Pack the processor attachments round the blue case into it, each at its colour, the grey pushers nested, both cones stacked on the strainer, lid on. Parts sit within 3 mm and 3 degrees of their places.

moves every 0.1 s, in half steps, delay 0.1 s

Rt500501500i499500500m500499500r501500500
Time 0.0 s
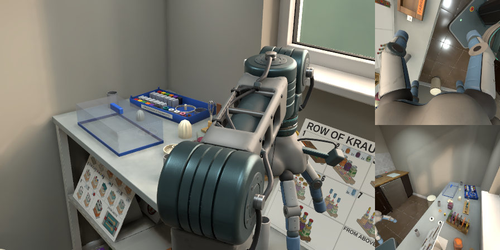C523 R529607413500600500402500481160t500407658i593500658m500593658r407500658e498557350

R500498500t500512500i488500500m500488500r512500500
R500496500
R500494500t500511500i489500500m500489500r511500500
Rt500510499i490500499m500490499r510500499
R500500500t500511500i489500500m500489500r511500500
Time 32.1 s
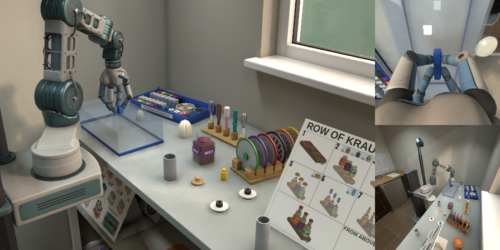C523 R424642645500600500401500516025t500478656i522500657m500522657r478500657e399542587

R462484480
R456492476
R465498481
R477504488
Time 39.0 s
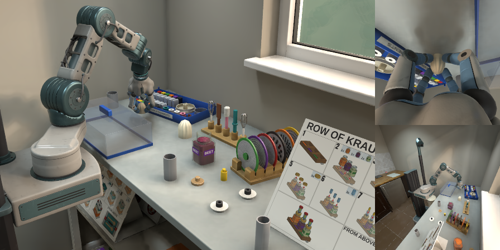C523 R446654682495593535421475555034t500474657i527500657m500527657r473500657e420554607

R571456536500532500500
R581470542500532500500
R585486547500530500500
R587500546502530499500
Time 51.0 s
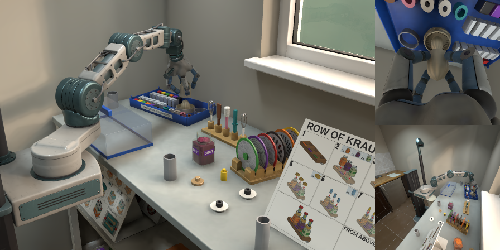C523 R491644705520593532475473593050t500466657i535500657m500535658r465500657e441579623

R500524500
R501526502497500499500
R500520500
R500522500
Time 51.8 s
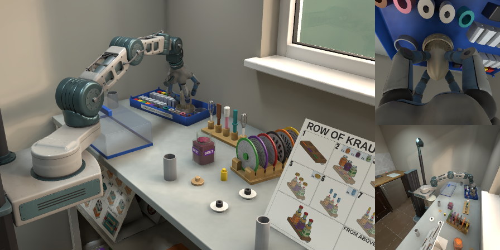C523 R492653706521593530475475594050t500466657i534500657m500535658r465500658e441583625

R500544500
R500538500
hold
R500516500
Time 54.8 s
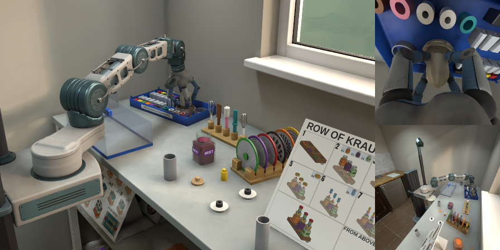C523 R492658705517595525476479595050t500466657i534500657m500535658r465500658e444591626

R500506500
R500500500
hold
Rt500503499i495500498m499494498r507500498
Rt500501499i498500499m500498499r502500499
Rt500499500i501500500m500501500r499500500
Rt500497500i503500500m500503500r497500500
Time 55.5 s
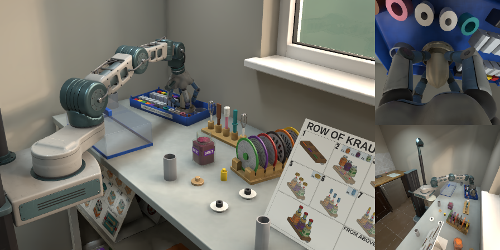C523 R492659705517595525476479595052t500465657i535500657m500536658r464500658e444591626

Rt500495500i505500500m500505500r495500500
Rt500494500i507500500m500506500r494500500
Ri505500500m500504500r496500500
hold
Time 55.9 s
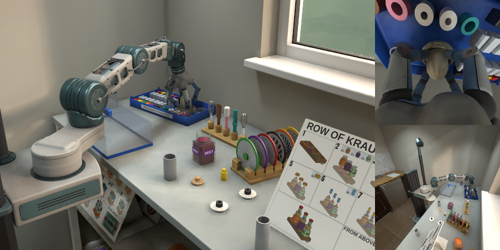C523 R492659705517595525476479595061t500461657i539500657m500541658r459500658e444591626

Rt500497501
Ri503500501
Rt500497501
Rt500496501i504500501
hold
R499500498
R499482498502500499500t500496501i505500501e491490500
R499460498t500496501e489480496
R500434500504500498500t500499500i501500500
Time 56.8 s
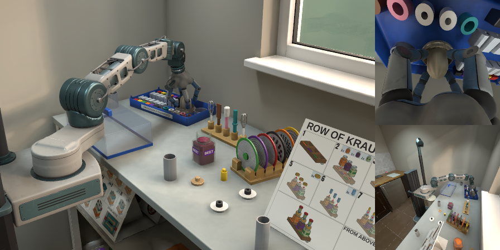C523 R492658705517595526476479595065t500457658i542500658m500542658r458500658e444590626

R500422500505498497500t500502500i498500500
R487422500505492497500
R466428502504482498500
R442438507502472499500
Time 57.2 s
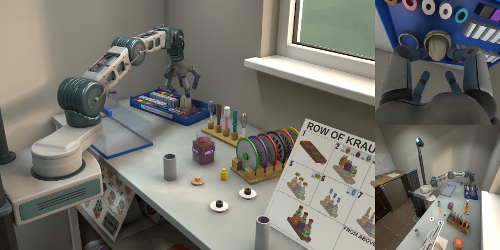C523 R491643705518594529473476593065t500458658i542500658m500542658r458500658e442581624

R425450508502466499500
R409466513500464500500
R400482517498466501500
R396498519498466501500
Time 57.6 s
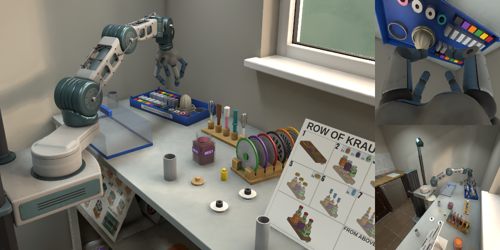C523 R475632707511593534452475584064t500458658i542500658m500542658r458500658e435571621

R396504519498466501500
R396510519499468503500
R399514520499468503500
R399520520500466500500
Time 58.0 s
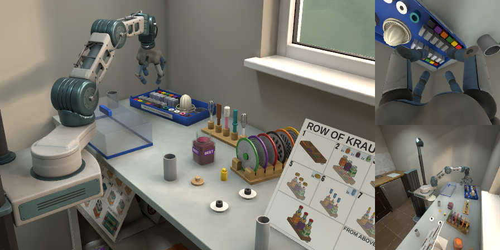C523 R452632712503594535433476570064t500458658i542500658m500542658r458500658e426567622

R398520518502464499500e459502512
R398522518502464499500e460506514
R401524519500466500500e466512518
R404524520501466502500e472518520
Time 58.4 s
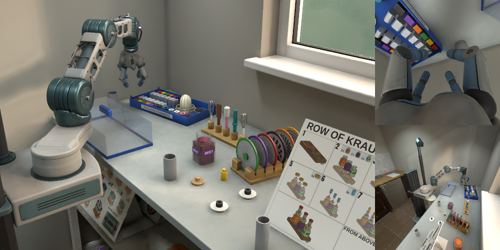C523 R430637716494594535417476550064t500458658i542500658m500542658r458500658e418567624

R412522518501468502500
R432516514501476502500
R454512510501484502500
R478506506
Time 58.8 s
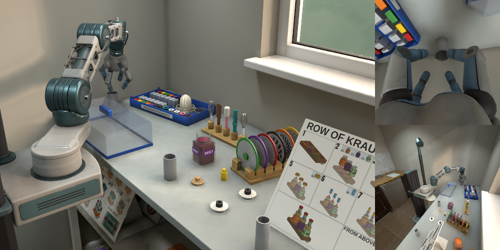C523 R412641720486593533408475530064t500458658i542500658m500542658r458500658e412572628

R492502502
R498498501
R500498500
hold
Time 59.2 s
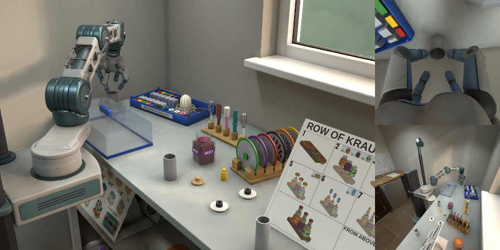C523 R408642720484593532407475527064t500458658i542500658m500542658r458500658e412573629

hold
R500518500
R498536501
R498544501
R500544500500498500500
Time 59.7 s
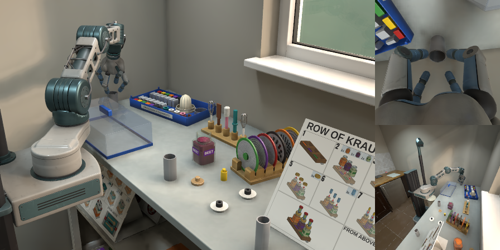C523 R408646721484593532407475528064t500458658i542500658m500542658r458500658e411573630

R502540499
R502534499
R500520500
hold
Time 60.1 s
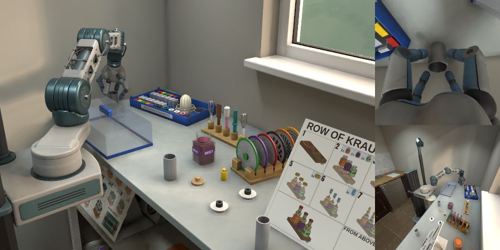C523 R408654721484593532407475527064t500458658i542500658m500542658r458500658e412576631

hold
hold
hold
Rt500506500i494500500m500493500r506500500
Rm500489500r511500500
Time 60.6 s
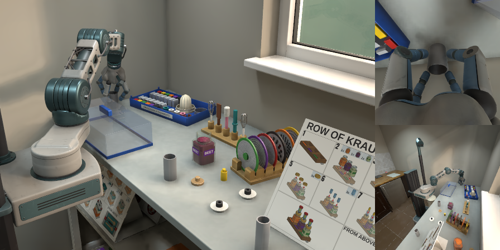C523 R408655721484593532407475527064t500459658i542500658m500542658r458500658e411576631

Rt500507500i494500500m500494500r507500500
Rt500506500i494500500m500494500r506500500
Rt500504499i496500499m500496499r503500499
Rt500505498i492500497m500491497r508500497
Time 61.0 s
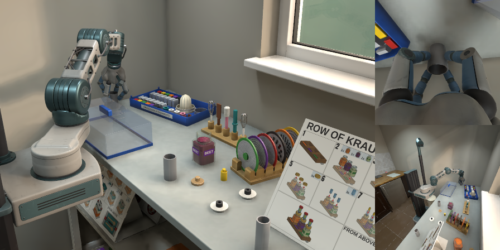C523 R408655721484593532407475527049t500466658i535500658m500534658r466500658e411576631

R500498500t500505498i492500497m500490497r508500497
R500490500t500505498m500491497
R501478497500502500500m500492497
R512456492500506500500r506500498
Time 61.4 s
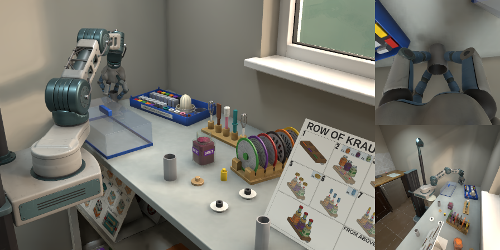C523 R408654721484593532407475527047t500466658i534500657m500533657r468500657e411576631

R526438484498514501500
R549430473500524500500
R566436461500532500500
R578446455500536500500
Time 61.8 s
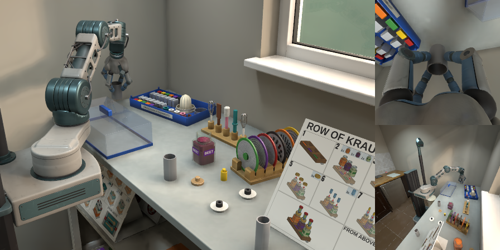C523 R416641717488593534412475539046t500467657i534500657m500532657r468500657e412568626

R587456454498536501500
R593470453498536501500
R597482451497534499500e516478468
R598492451499532498500
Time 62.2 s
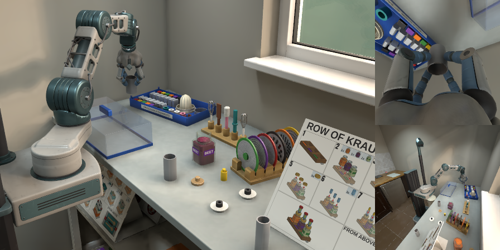C523 R435633707497593536425474561046t500467657i534500657m500532657r468500657e416559617

R595496452500530500500
R599500452500530500500
R598502451497528499500
R597504453497530499500
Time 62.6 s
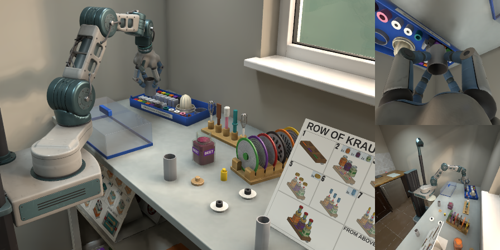C523 R456633696506593536441474576046t500467657i534500657m500532657r468500657e421555610

R599508457499532498500
R602512464500532500500
R602516473500532500500
R605522485500536500500
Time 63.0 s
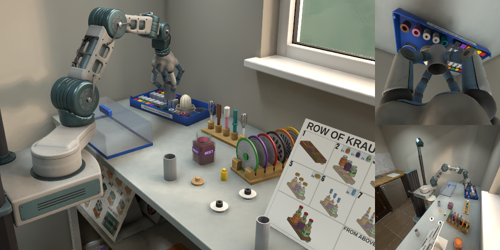C523 R478634687513594533460475588046t500467657i534500657m500532657r468500657e429556608

R603528499499536498500
R598534512499534498500
R587536522502530499500
R564528524502524499500
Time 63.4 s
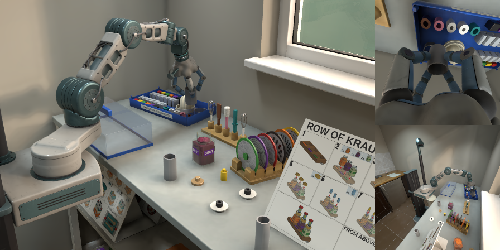C523 R500641688521594527484476596046t500467657i534500657m500532657r468500657e441565613

R540518519501516497500
R519508513501508497500
R510504507
R505502502502500499500
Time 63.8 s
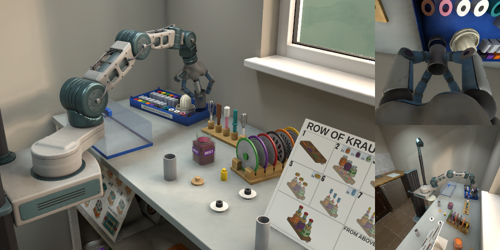C523 R508644691524594525494475597046t500467657i534500657m500532657r468500657e448576618

R501500502
hold
hold
hold
R501508502494500505500
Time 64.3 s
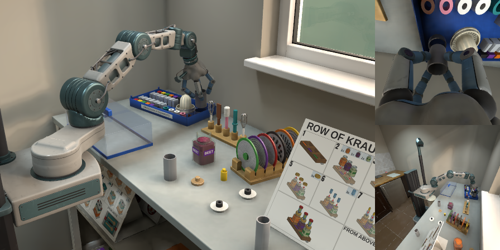C523 R508645691525593526494475597046t500467657i534500657m500532657r468500657e448576618

R502518504486500508500
R503524503490500507500
R500522500
R497518499
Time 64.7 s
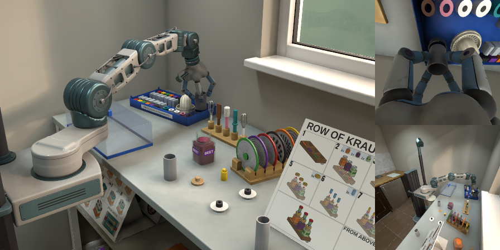C523 R508648692521596520495481598046t500467657i534500657m500532657r468500657e452585621

R500520500
R502524499
R500522500
hold
